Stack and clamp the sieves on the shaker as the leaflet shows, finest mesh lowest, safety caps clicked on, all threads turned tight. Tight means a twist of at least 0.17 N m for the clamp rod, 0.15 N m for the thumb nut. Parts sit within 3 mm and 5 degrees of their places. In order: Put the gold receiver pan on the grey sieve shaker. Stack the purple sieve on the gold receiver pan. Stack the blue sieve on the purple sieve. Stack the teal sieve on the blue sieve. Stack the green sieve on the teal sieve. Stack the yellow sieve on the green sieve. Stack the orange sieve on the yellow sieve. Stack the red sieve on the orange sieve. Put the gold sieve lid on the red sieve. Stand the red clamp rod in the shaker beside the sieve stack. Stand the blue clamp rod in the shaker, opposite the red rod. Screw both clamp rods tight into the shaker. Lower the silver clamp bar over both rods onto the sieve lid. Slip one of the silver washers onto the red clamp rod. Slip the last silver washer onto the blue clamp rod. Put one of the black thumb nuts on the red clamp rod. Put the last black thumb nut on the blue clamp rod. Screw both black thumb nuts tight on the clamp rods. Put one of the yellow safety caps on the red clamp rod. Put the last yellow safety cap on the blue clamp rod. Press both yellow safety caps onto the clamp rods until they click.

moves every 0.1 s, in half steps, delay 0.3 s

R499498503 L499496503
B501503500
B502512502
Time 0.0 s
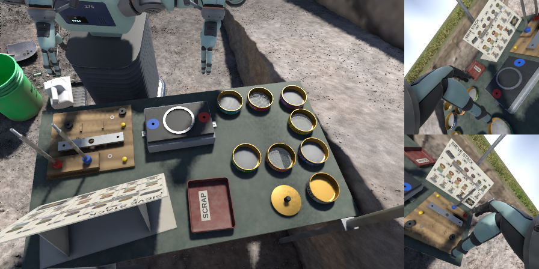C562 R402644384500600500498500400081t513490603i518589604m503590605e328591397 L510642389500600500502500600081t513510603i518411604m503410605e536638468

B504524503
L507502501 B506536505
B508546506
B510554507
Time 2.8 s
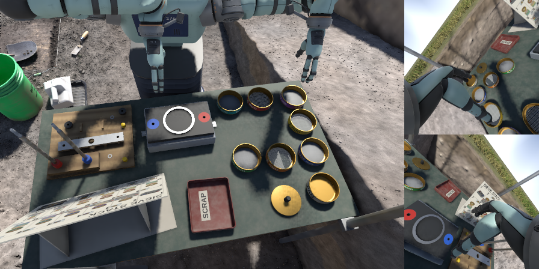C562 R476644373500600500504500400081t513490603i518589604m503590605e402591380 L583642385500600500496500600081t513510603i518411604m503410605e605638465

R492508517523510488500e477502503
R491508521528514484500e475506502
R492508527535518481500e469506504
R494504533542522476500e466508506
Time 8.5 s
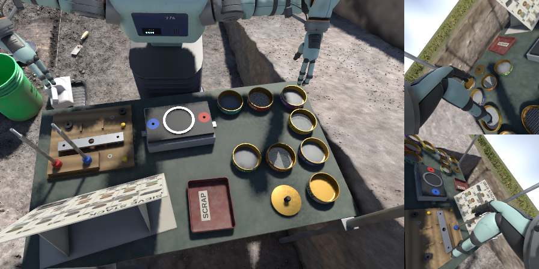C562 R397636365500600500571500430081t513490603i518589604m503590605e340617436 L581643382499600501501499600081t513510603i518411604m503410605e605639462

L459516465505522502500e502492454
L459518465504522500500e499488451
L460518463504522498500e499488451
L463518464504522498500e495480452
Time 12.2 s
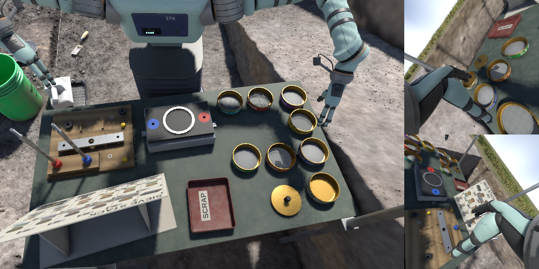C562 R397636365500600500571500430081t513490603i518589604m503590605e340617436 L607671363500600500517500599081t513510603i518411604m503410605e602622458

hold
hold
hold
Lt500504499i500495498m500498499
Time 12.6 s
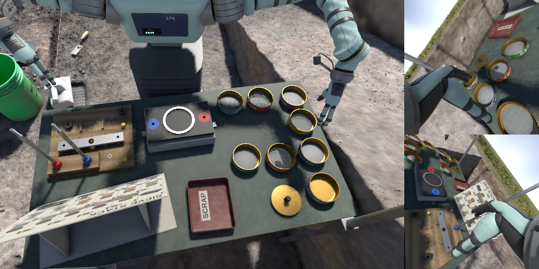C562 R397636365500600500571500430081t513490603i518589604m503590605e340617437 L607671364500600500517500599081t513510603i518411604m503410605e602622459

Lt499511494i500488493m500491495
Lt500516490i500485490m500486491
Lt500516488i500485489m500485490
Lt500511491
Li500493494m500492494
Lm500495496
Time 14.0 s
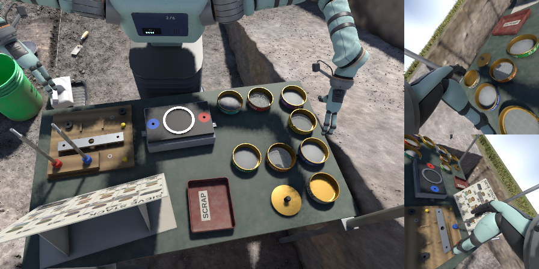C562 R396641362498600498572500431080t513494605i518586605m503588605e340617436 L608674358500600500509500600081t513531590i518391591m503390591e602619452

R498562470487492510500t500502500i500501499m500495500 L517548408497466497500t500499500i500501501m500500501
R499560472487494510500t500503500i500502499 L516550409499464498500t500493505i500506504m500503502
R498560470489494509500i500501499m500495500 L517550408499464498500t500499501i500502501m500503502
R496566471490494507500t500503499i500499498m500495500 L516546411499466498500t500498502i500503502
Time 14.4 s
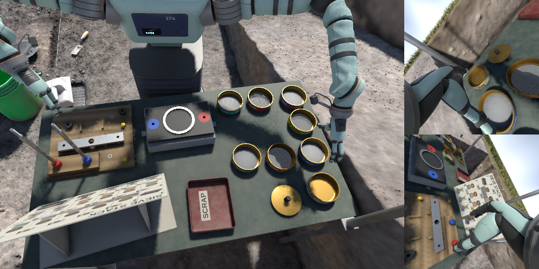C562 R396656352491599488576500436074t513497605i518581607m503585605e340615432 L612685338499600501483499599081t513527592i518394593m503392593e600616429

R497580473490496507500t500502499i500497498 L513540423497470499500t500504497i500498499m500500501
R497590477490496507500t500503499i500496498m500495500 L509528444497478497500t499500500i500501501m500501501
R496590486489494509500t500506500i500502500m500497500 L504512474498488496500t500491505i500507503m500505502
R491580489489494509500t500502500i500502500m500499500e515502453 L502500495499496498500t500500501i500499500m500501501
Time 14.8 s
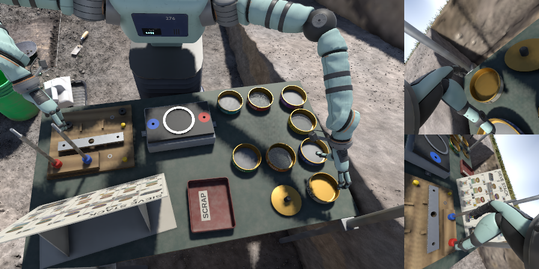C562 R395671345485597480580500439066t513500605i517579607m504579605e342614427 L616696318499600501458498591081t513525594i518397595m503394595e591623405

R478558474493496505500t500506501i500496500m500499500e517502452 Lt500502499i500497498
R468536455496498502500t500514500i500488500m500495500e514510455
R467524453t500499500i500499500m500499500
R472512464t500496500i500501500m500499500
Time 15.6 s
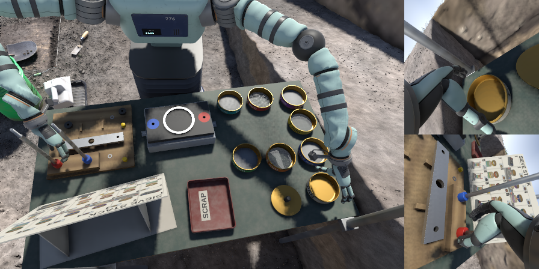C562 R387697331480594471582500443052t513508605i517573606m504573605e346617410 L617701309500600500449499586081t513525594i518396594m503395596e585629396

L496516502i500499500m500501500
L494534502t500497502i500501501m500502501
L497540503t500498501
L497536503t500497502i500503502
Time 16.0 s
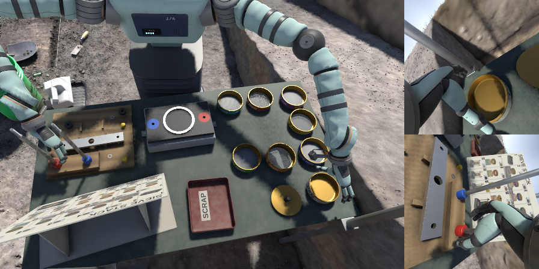C562 R387697330480593470582500443055t513506605i517573606m504573605e346617410 L617701310500600500449500586081t513525594i518396594m503395596e585629396

L497520503497500499500t500492504i500506503m500503501
Lt500501500i500501501m500501501
Lt500498501i500502501m500502501
Lt500504498m500501502
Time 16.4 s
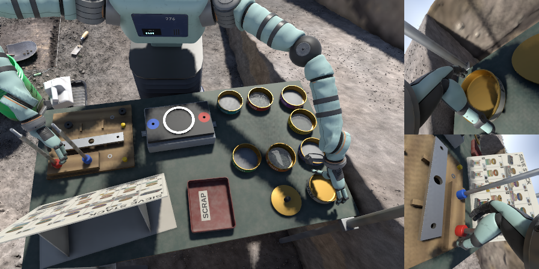C562 R387697330480593470582500443056t513506605i517573606m504573605e346617410 L617709310500600500449499586081t513523596i518397595m503397597e584635394

Li500504503m500504503
Lm500504503
Li500498499m500505503
Lm500505503
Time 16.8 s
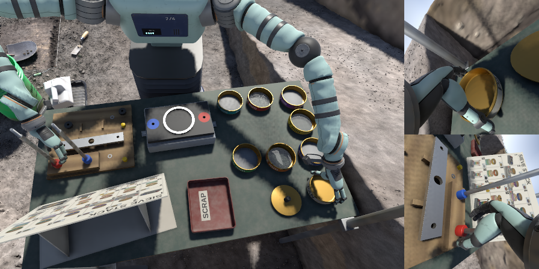C562 R387697330480593470582500443056t513506605i517573606m504573605e346617410 L617710310500600500449500586081t513521597i518400597m503399598e584635394

Lt500495502i500505502m500501500
Lt500489505i500510505m500503500
Lt500485507i500513506m500504500
Lm500505501
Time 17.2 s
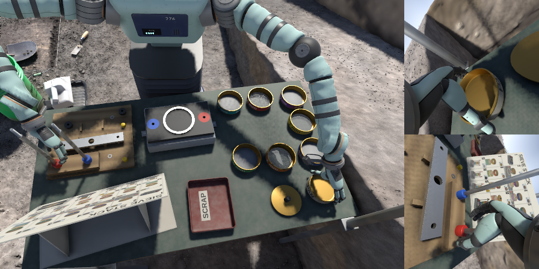C562 R387697330480593470582500443056t513506605i517573606m504573605e346617410 L617710310500600500449500586081t513524595i518401598m503404602e584635394

Lt501486505i499511504m500507502
Lt501485505i499512504m500507502
hold
Lt499487504
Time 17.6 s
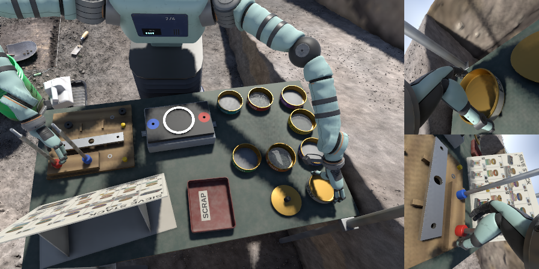C562 R387697330480593470582500443056t513506605i517573606m504573605e346617410 L617710310500600499449501586081t512520598i518405601m503406602e584635394

R501492502 L497496503
R501468502502502499500 L493478505500498500500
R501440502503502497500i500501500 L486458508500496500500
R500412504505504496500i500500499 L461444521500494500500t499489504m501508502
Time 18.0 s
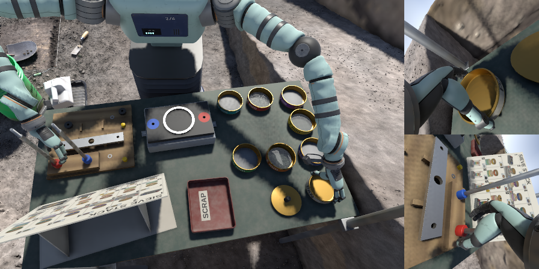C562 R387697330480593470582500443056t513506605i517573606m504573605e346617410 L617710310500600499449501586081t514518599i518405601m503406603e584635394

R500396504505506496500 L436440534501492502500e516436532
R499392503504506494500t500504500i500498500m500498500 L419448541501490502500e522452541
R501390502506506493500t500499500i500499500m500499500 L411460542502488499500e516462532
R504390500507506495500t500500499e503484503 L408470543502486499500e510476524
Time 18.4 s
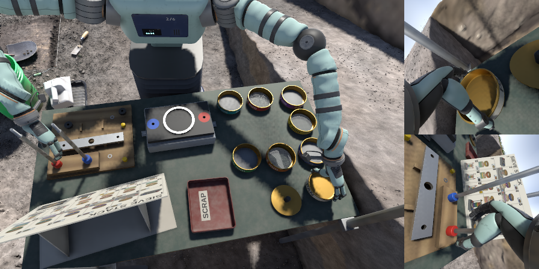C562 R387686330481594473581500442056t513505605i517574605m504573605e345615415 L613703311500600499447501585081t513518599i518405601m503406603e586626397

R509392501508506494500t500499500e509482496 L406476544500486500500
R517396504508508492500 L405482542501488502500
R528396504508508492500t500501500 L405484542501488502500
R546408507509510492500 L406484544501488502500
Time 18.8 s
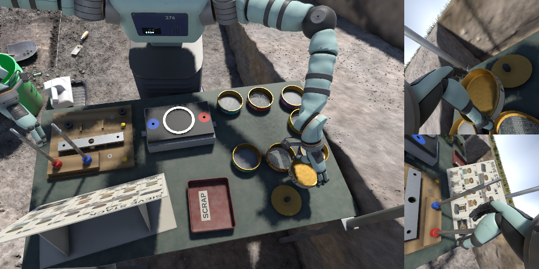C562 R387665331484596477579499438054t513506605i517572605m504572605e344611419 L597695319500600500441501581081t513519599i518405601m503407603e590617405

R566428511511510491500t499500500i500499500 L407488546503490501500e478480479
R583464512509508492500t500501500m500499500 L404490545502490499500e469480468
R592502513508508492500 L404490545502490499500e465480465
R595532514508508492500 L404490545503490501500e457478460
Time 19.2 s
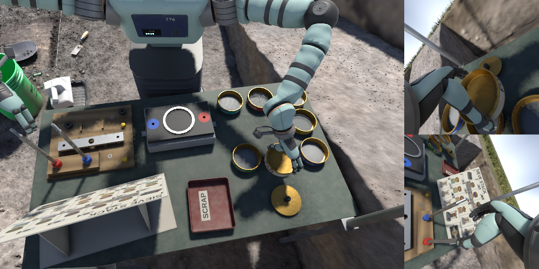C562 R394641331489598485574499433053t513507604i517572605m504572605e347606417 L574692329500600499432501574081t513519599i518405601m503407603e589613407

R591546516506506493500i500499500 L406490544503490501500
R589554515506506493500 L406490544501490502500
R586558514506506493500t500501500 L404490545501490502500t500489503
R583558512505506491500m500499500e544488451 L404490545502490499500
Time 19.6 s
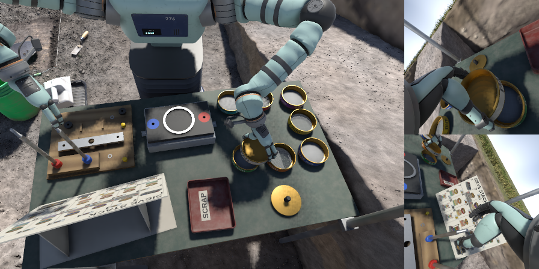C562 R414640334493600493570500428052t513507604i517571605m504572605e353600410 L554690338500600499427501568081t513519599i518405601m503407603e583608400

R579558512506504493500e547486452 L406490544502492499500
R557546511504502494500 L406492544503492501500e374432469
R536534509 L411490542503492501500e311390495
R516520506 L415484540500490500500t498491503m501509501e293396525
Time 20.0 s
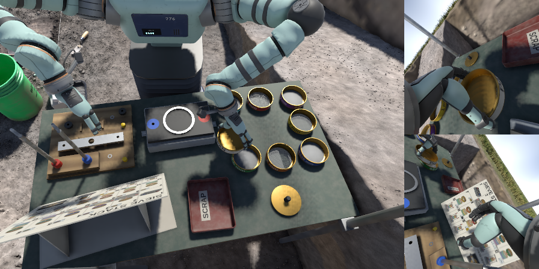C562 R433652337498600498566500425051t513508604i517571605m504571605e361597401 L533688347500600499422501562081t513518599i518405601m503406603e569603391

L411484542500490500500e317434539
L408486543500490500500e351470539
L409490543500490500500e383490536
L416492538503492501500e411500531
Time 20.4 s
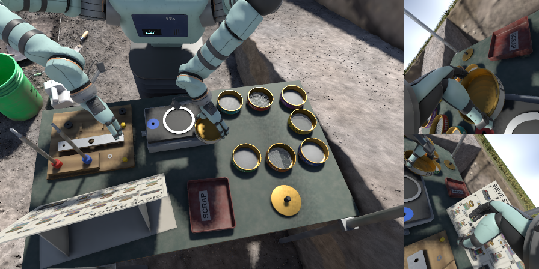C562 R442661338500600500565500424050t513508604i517571605m504571605e367596395 L514687356500600499418500557081t514518599i518405601m503406603e534584390

L425492534503492501500e433504526
L450492526e459506515
L479496513e486504504
L497496503501500502500
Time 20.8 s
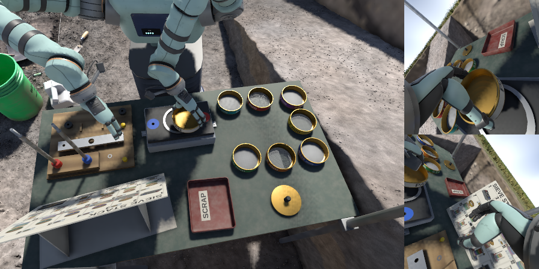C562 R442661338500600500565500424050t513508604i517571605m504571605e367596395 L494685364501600499414501551081t513518599i518405601m503407603e506579399

R503498503 L503498501
hold
Lt498491503m501509502
L502496504
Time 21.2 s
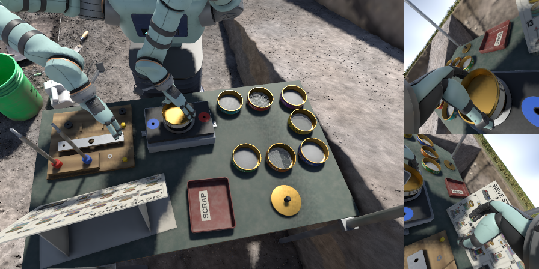C562 R442661338500600500565500424050t513508604i517571605m504571605e367597395 L487685367501600500413501549081t513518599i518405601m503407603e501579402

L503496503
hold
hold
hold
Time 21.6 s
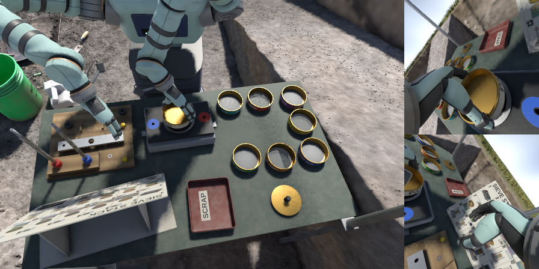C562 R442661338500600500565499424050t513508604i517571605m504571605e367597395 L487685367500600500413500549081t513519599i518405601m504407603e501579401

R503498501 L501498502
R503500501e506496493 L501500502e493502494
Re508486494 Le489498494
R502494504e509480496 Le487494495
Re508484494 L503494503e490496496
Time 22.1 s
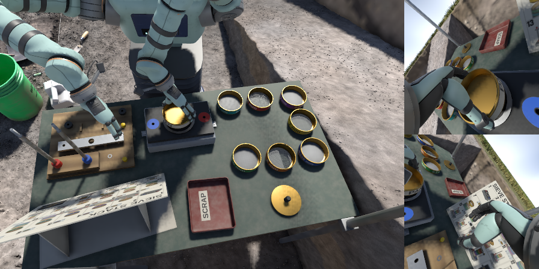C562 R442661338500600500565500424050t513508604i517571605m504571605e367597395 L488685367500600500413500549081t513519599i518405601m504407603e501579401

R502498504
L501498502
hold
hold
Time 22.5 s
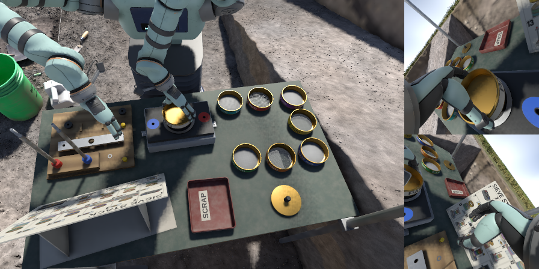C562 R442661338500600500565499424050t513508604i517571605m504571605e368593395 L488685367500600500413501549081t513519599i518405601m504407603e498578401

hold
hold
hold
hold
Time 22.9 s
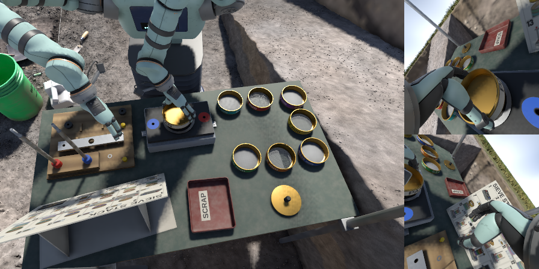C562 R442661338500600500565500424050t513508604i517571605m504571605e368593394 L488685367500600500413500549081t513519599i518405601m504407603e498578401

hold
hold
hold
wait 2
Re505498496 Le498500496
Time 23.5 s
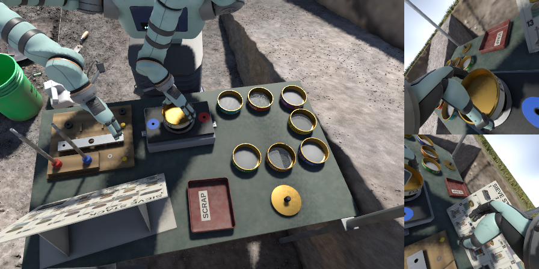C562 R442661338500600500565500424050t513508604i517571605m504571605e368593394 L488685367500600500413500549081t513519599i518405601m504407603e498578401

hold
hold
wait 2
L503496501500514500500
L503496503500528500500e518496490
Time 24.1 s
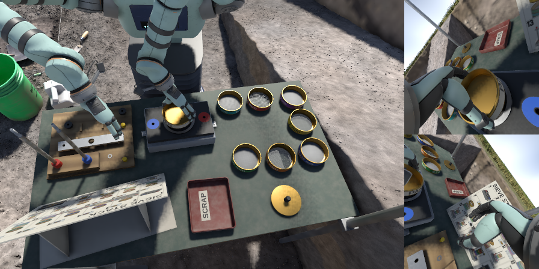C562 R442661338500600500565500424050t513508604i517571605m504571605e368592394 L488685367500600500413500549081t513519599i518405601m504407603e497577401

L502496504500536500500e527496486
L501496502498538501500
L503498501500536500500
L503496501501536502500e536500483
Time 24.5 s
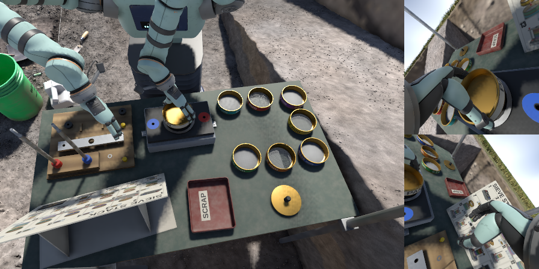C562 R442661338500600500565500424050t513508604i517571605m504571605e368592394 L488685367501600500418500558081t513519599i518405601m504407603e499577401

L503496503501536502500e558508467
L503496503500536500500t499491503i498513504e570516460
L503498501500538500500e575524457
L503496501498538501500e568522467
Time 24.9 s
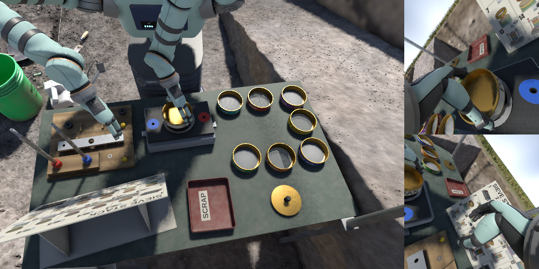C562 R442661338500600500565499424050t513508604i517571605m504571605e368592394 L488685367500600500438500579081t513519599i518405601m504407603e505575399

L501496502498536501500e561520474
L502496504500536500500e565526475
L502496504501536502500
L503498501501536502500
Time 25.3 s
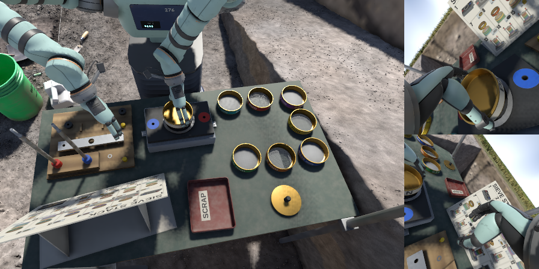C562 R442661338500600500565500424050t513508604i517571605m504571605e368592394 L488685367500600500463500593081t513519599i518405601m504407603e519579392

L503498501500538500500e567530485
L503496501500538500500e574536486
L503496503500536500500
L501496502500536500500
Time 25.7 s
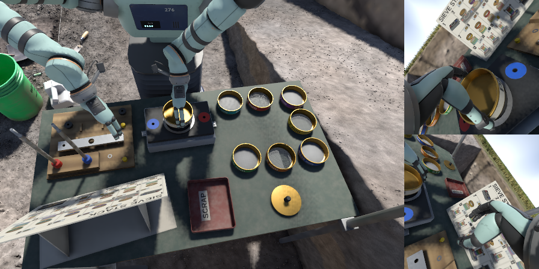C562 R442661338500600500565499424050t513508604i517571605m504571605e368592394 L488685367500600500490500600081t513519599i517405601m504407603e532583388

L501496502500536500500
L502496504501532502500
L502496504501518502500
hold
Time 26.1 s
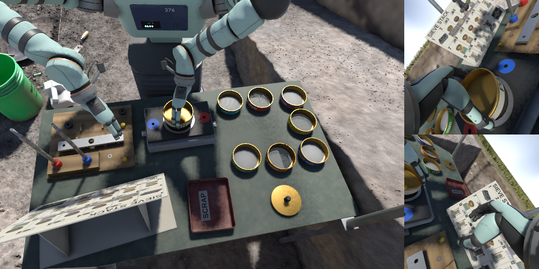C562 R442661338500600500565500424050t513508604i517571605m504571605e368592394 L488685367500600500519500598081t513519599i517405601m504407603e545588387

hold
hold
R501498502 L501498502
L501500502
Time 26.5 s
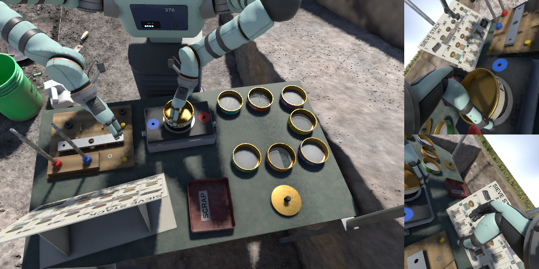C562 R442661338500600500565500424050t513508604i517571605m504571605e368592394 L488685367500600500533500594081t513519599i517405601m504407603e550589388

R501498502e506494493 Le494500496
Re510486493 Le493496494
R500498504e512482493 Le493496494
Re513484490 L501500502e493500494
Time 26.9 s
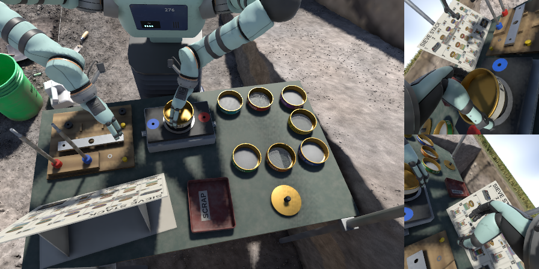C562 R442661338500600500565500424050t513508604i517571605m504571605e369592394 L488685367500600500533500594081t513519599i517405601m504407603e550590387

R501500502e516480491 Le493498494
Re518478490 Le494498496
R501500502500502500500e516480491 Le494498496
Re516482491 L502498504e495498498
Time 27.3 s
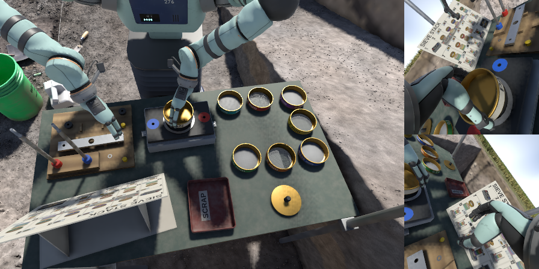C562 R442661338500600500565500424050t513508604i517571605m504571605e370588394 L488685367500600500533500594081t513519599i517405601m504407603e549588387

Re514484492 Le496498500
Re512486493 Le496498500
Re512486493 Le496496502
Re514486492 L501496502e494496502
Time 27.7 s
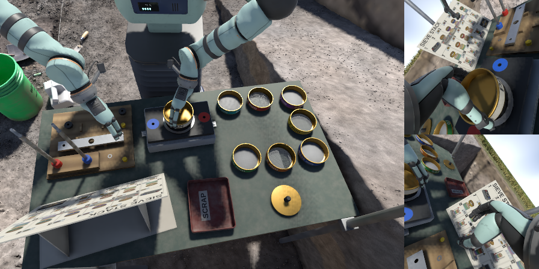C562 R442661338500600500565500424050t513508604i517571605m504571605e373582393 L488685367500600500533500594081t513519599i517405601m504407603e547587386

Re515484494 Le495494504
R502498504e515486494 Le493496503
R502496504e511488495 Le493496503
Re509492496 L501496502t498491503i499513504e495496504
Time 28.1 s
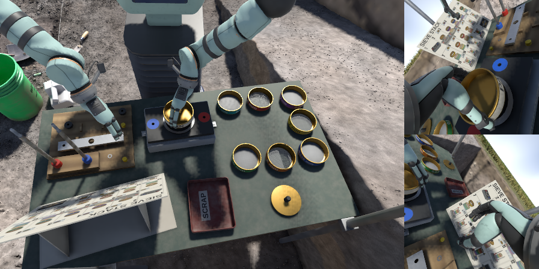C562 R442661338500600500565500424050t513508604i517571605m504571605e375578392 L488685367500600500533500594081t513519599i517405601m504407603e546586386

R499496503e507494497 Le497496503
Re506496498 Le497498503
R502496504
hold
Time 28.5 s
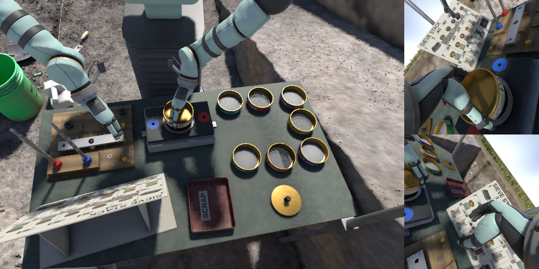C562 R442661338500600500565500424050t513508604i517571605m504571605e377575391 L488685367500600500533500594081t513519599i518405601m504407603e545585387

hold
L501492502
hold
hold
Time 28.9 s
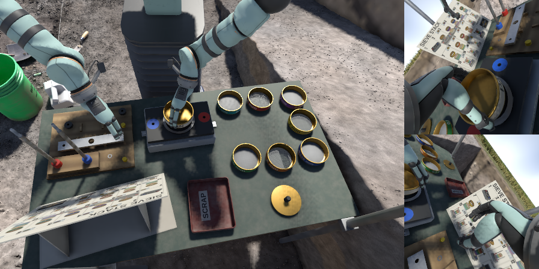C562 R442661338500600500565500424050t513508604i517571605m504571605e378575391 L488685367500600500533500594081t513519599i518405601m504407604e545585388

Le516516502
L499496503e546544507
L499496503498502501500e567570515
Le570582522
